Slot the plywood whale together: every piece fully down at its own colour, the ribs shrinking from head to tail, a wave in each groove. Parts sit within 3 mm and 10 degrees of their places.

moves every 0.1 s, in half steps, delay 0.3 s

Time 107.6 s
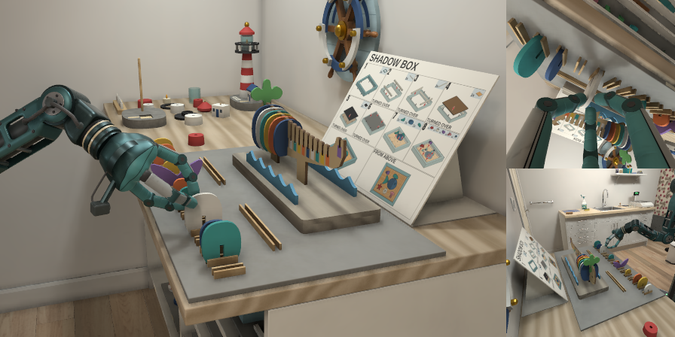C518 R473583457572565524468500595014t500484652i513507652m487508652e364570458

Rt500504500i498499500m502499500
Rt500506500i496498500m504497500
Rt500506500
Rt500502499i496497500m505497500
Ri499500500m505497500
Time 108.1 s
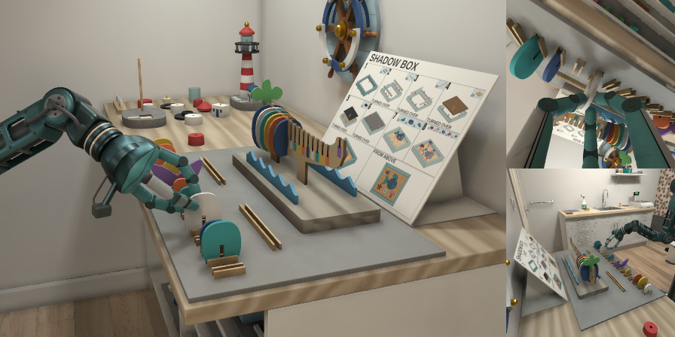C518 R473584457572565524468500595015t500485653i514508652m486508653e364570458

Rt500501499m506497499
Rm506496499
Rt500507497i493496496m508495495
Rt500517491i481489488m519489486
Rt500525485i472484479m528484476
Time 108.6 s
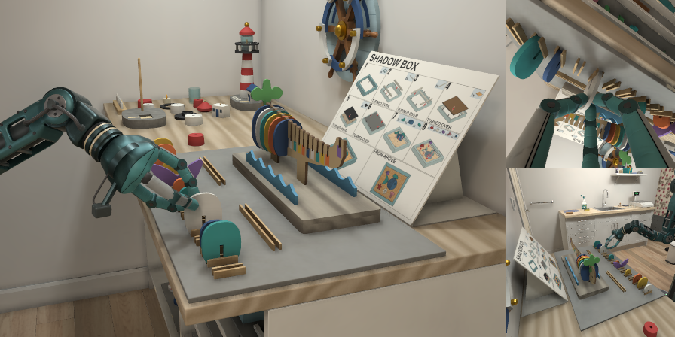C518 R473584457572565524468500595009t500486653i511506653m491505654e364570458

R500498500t500527483i474485479m528484475
R503486500i474485478m527484476
R507472504m527484477
R515458522
R526448542
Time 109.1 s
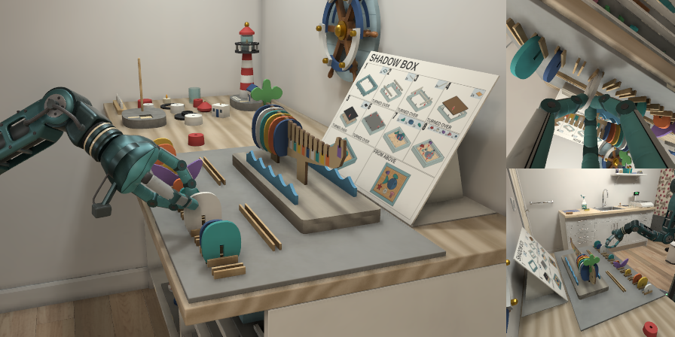C518 R473584457572565524468500595001t500487653i506503650m495503651e364570458

R538444563m527484476
R546446577
R549448586
R549450589
R550452590
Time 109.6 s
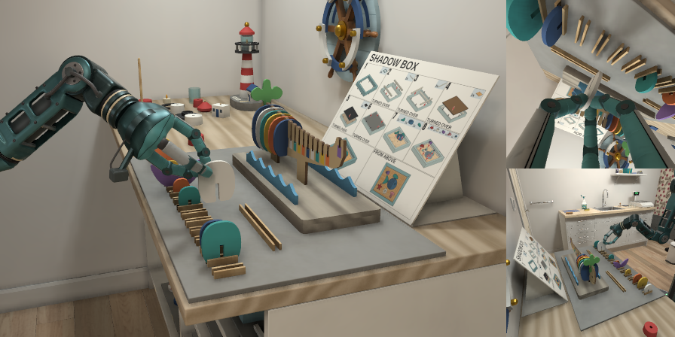C518 R480571467572565524468500595001t500487653i506503650m495503651e375569460

R552454589
R551454587500498500500
R551454587
R553456587
R555460586
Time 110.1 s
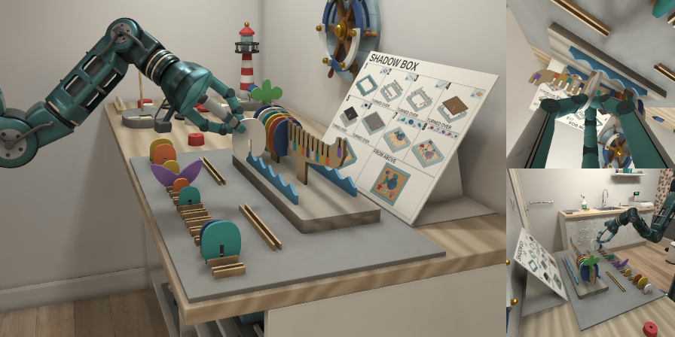C518 R494558491572565524468500595001t500487653i506503650m495503651e395561472

R555468575
R553478560
R543490539
R531498520
R515500507
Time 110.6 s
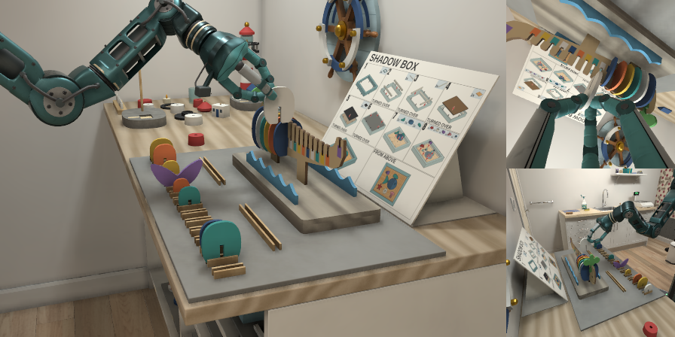C518 R509548513572565525467500595001t500487653i506503650m495503651e411547487

hold
hold
hold
R500506500
R499512499499502501500
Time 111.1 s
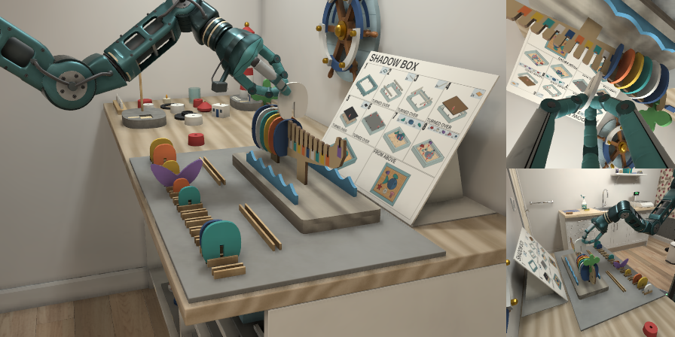C518 R514547517572565525467500595001t500487653i506503650m495503651e416540490

R497522500497502503500
R499530501
R500540500500498500500
R499548499
R499550499500498500500
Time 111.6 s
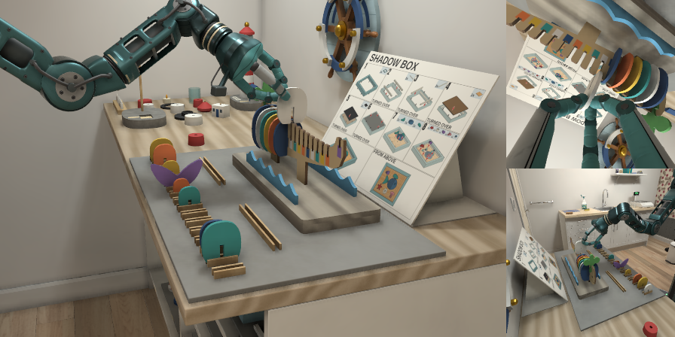C518 R514551517572566523468501595001t500487653i506503650m495503651e415541490

R501548499500496500500
R501544499500496500500
R501536499500496500500
R501524499
R500516500500498500500
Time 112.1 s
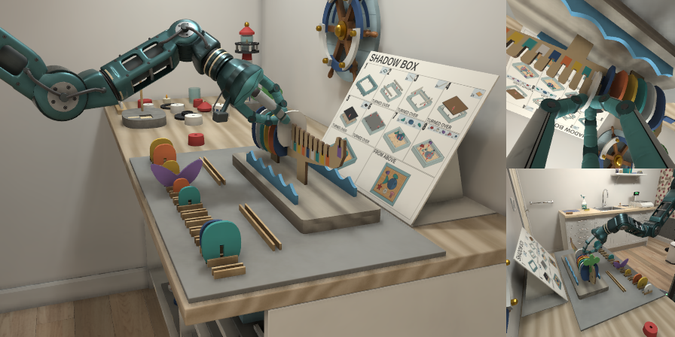C518 R514563517571566525466501594001t500487653i505503650m495503651e412545488

R500508500
hold
hold
Rt500514493i486492491m515491490
Rt500499500i499500500m501500500
Ri501500500m499500500
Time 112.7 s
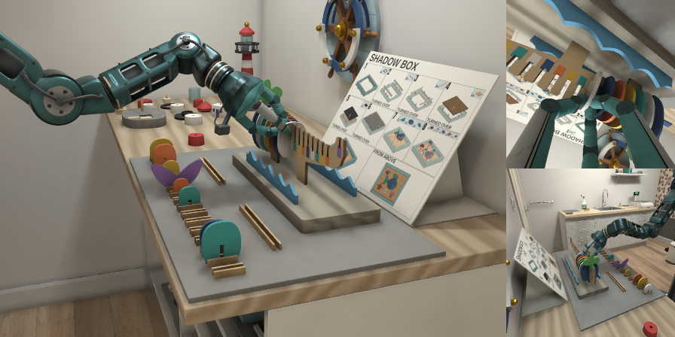C518 R514568517571565527464501593001t500487653i505503650m495503651e411546487

Rt500499500i501501500m499501500
Rt500499499i501501499m498501499
Rt500498499i502501499m498501499
Rt500495499i506503500m491505500
Rt500496500i506504502m489507502
Rt500499500i506503502m487508502
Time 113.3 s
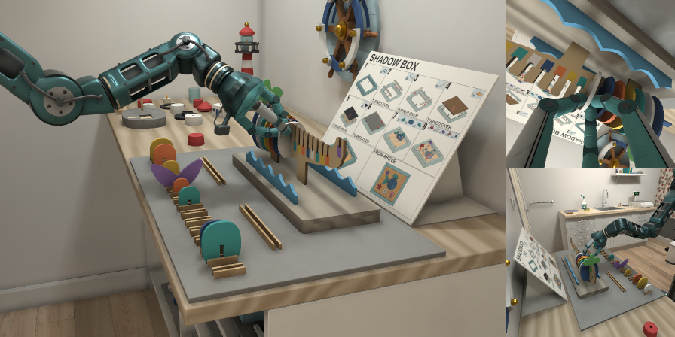C518 R514568517571566527464501593006t500484653i508505651m493504651e411546487

Rm487508503
R496496501i502501501m488507504
R486490497t500501500m489506504
R472488482m491505504
R460488458
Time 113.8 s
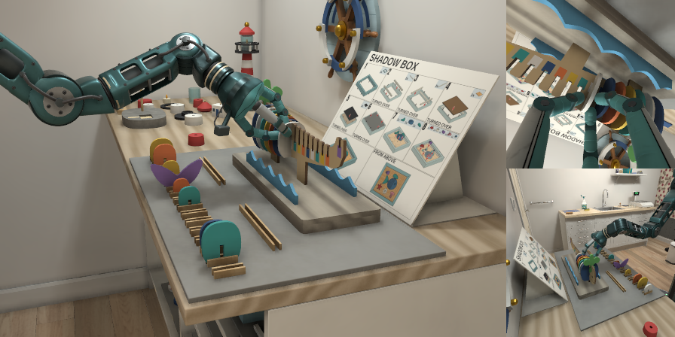C518 R514568516571566526464501593018t500480652i515509652m487508650e411546486

R455492430m502499500
R458502410m506496499
R463510397m507496498
R465514395501502499500m505497499
R467516396
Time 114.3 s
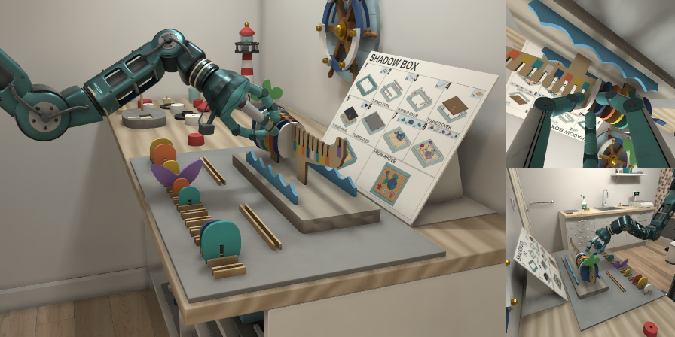C518 R506566508571566527464501593026t500481652i516509652m476514654e405553481

R467516396
R468516395
R468518395500502500500
R468518397
R468516397
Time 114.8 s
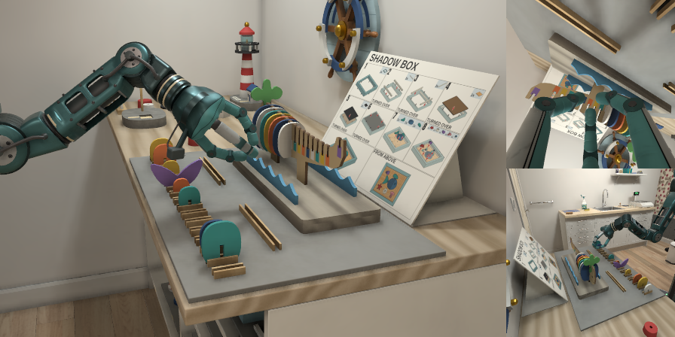C518 R496570480571565527465500594021t500481652i516509652m484510653e393563466

R468516395501502499500
R468518395
R471516403
R473514415
R479512432
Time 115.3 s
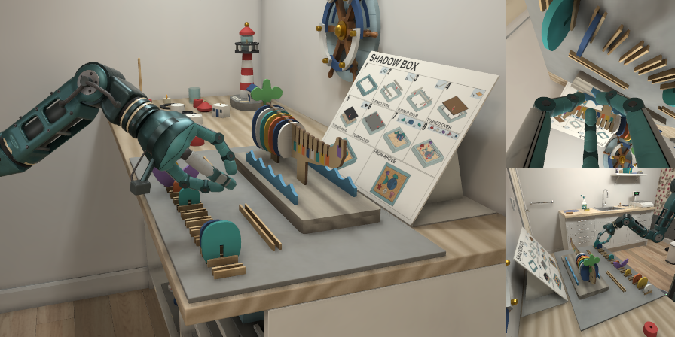C518 R487574452572565526466500594021t500481652i516509652m484509653e382567456

R485510453
R492506474
hold
hold
hold
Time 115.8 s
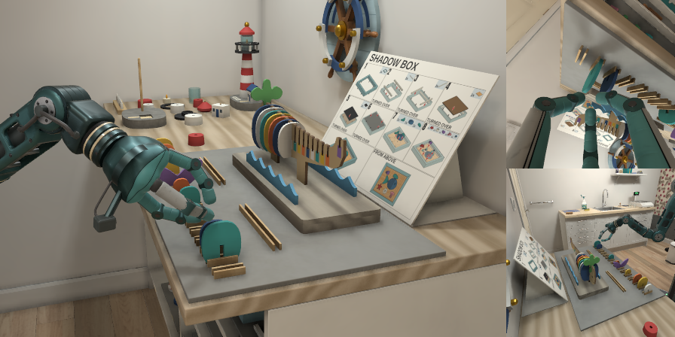C518 R481578431572564527466500594021t500481652i516509652m484509653e377568452

R500498500
R500500500
R503510500500502500500
R506522503t500502500i499500500m501499500
R507524504499502501500t500503499i496498498m504497498
R507524504t500501500i499500500m501499500
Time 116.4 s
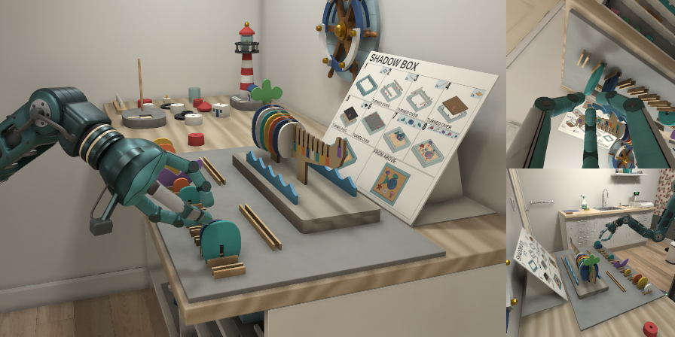C518 R481578430572564526466500594021t500481652i516509652m484509653e376568451

R507520502
R504516502
R503508500
hold
R500500500
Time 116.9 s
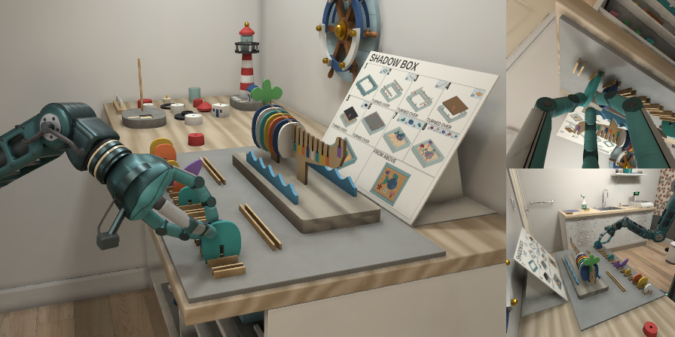C518 R482584431572565525467500594017t500483652i514508652m485508652e376569452

Rt500502500i498499500m502499500
Rt500504500i496498500m504498500
Rt500505500m504497500
Rt500505500i496497500m505497500
Rt500499500i496497500m505497500
Rt500499500i500500499m505497500
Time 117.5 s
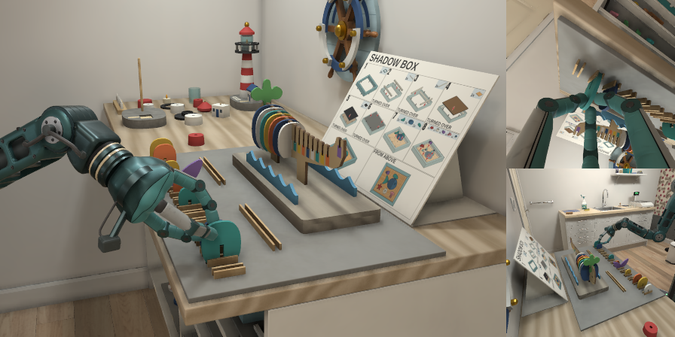C518 R482585431572565525467500594012t500485652i512507653m487507653e376569452

Ri501500499m506496499
Rt500508497i493496497m507496496
Rt500518491i481489488m517490487
Rt500526485i472484479m526485478
R500498500t500527483i474484478m527484476
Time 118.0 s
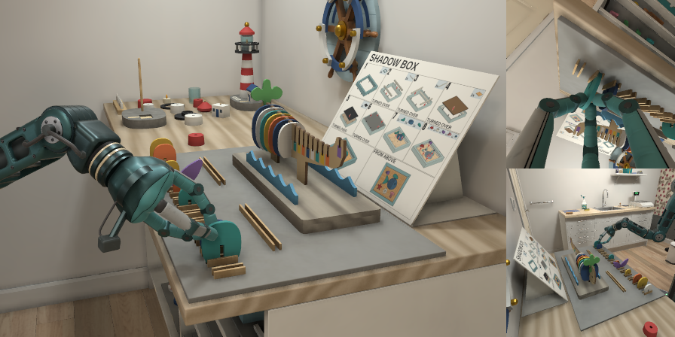C518 R482585431572565525467500594007t500485653i510506652m493504653e376569452

R501488501i475485479m526484477
R506472503i474485478m525484478
R510450507m525484478
R514434517
R520430541m525484478
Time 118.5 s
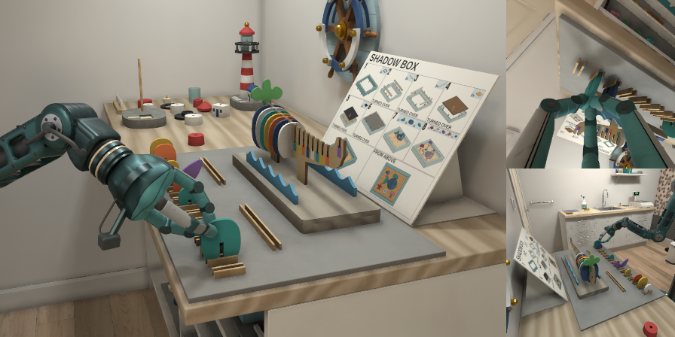C518 R483583431572565525467500595001t500487652i506503650m495503651e376569452

R525434567m525484478
R529446583m525484478
R531458593m525484478
R531466595m524484478
R531470598m524483478
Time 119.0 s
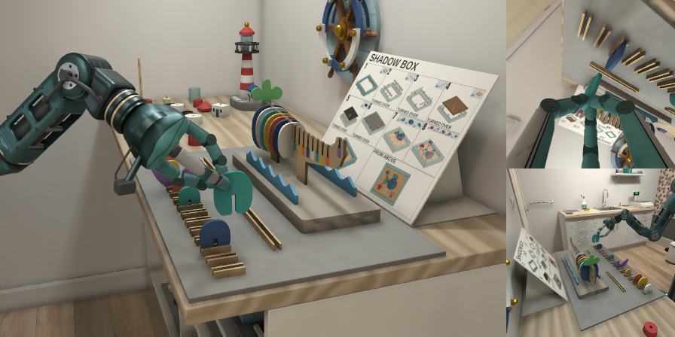C518 R488566442572565525468500595001t500487652i506503650m495503651e385566453

R531474598m524483478
R529474600501498499500m524483479
R529474600m524483479
R529474597m524483479
R531476598t501526484m524483479
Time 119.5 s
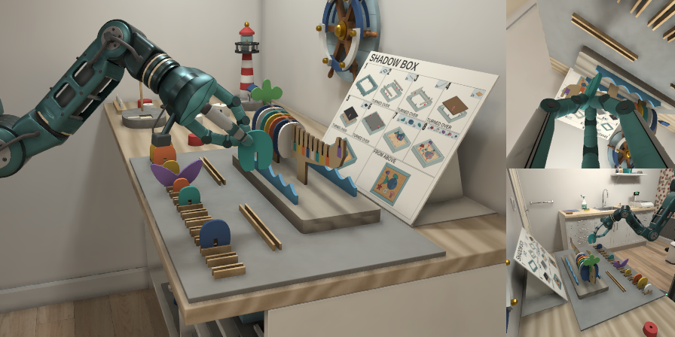C518 R496558468572565525467500595001t500487652i506503650m495503651e396562462

R531476598t501526484m524483479
R535476597m523483479
R538478594m523483479
R539484581t501526483m523482479
R540490564t501526483m523482479
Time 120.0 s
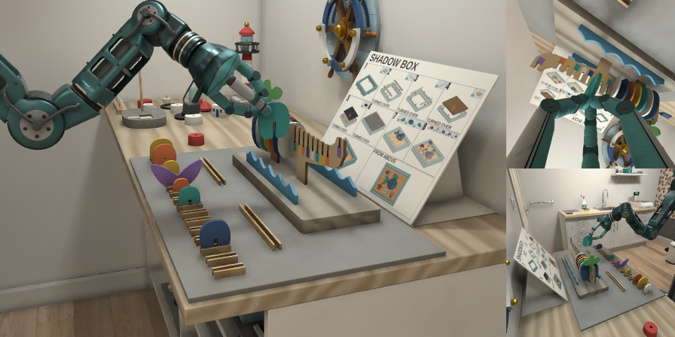C518 R505551494572564525467500594001t500487652i506503650m495503651e407554475

R536496540t501526483m523482479
R528500520t501526483m523482479
R515502507t501526483m523482479
Rt501526483m523482479
Rt501526483m522482479
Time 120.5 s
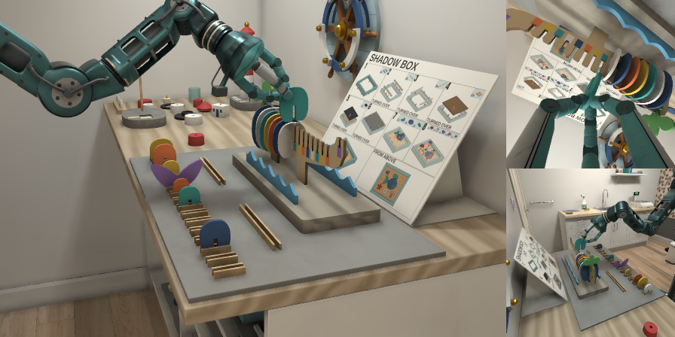C518 R515549511572565525467500594001t500487652i506503650m495503651e415542487

Rt501526483m522482479
R499502499t501526483m522482479
R497508500499502501500t501526484m522481480
R497514500497502503500t501526484m522481480
R497526500497502503500t501526483m522481480
R497540500499500501500t501526483m522481480
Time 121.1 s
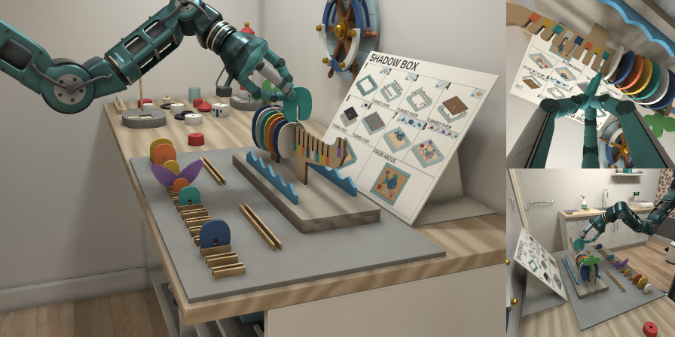C518 R517549512572564525467500594001t500487652i506503650m495503651e416541487

R500552500500498500500t501526483m522481480
R501558499500496500500t501526483m521481480
R500556497500496500500t501526483m521481480
R500546497500496500500t501527483m521481480
R501532499500496500500t501527483m521481480
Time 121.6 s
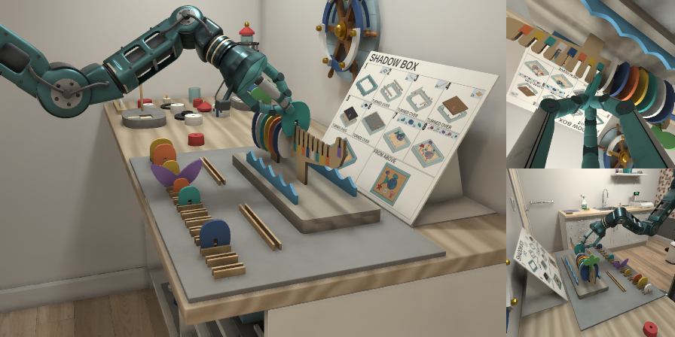C518 R516557512571566524467501594001t500487652i506503650m495503651e414543487

R501520499t502527483m521480480
R500512500500498500500t500525484m527484476
hold
hold
Rt500520489i479488484m521488483
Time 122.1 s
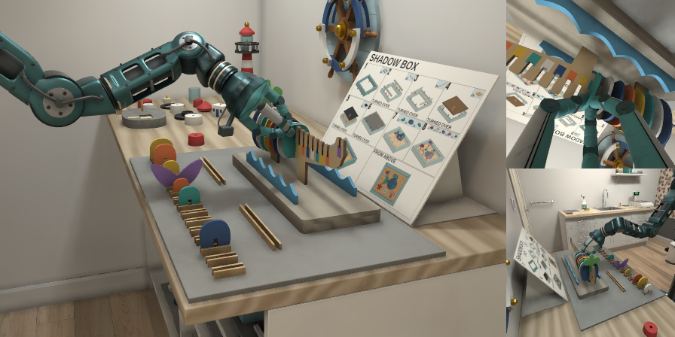C518 R516568512571566526464501593001t500487652i506503650m495503651e412546484

Rt500507497i493496496m508495495
Rt500499500i501500500m499500500
R500502500t500499500
Rt500499500i501501500m499501500
Rt500499499i501501499m498501499
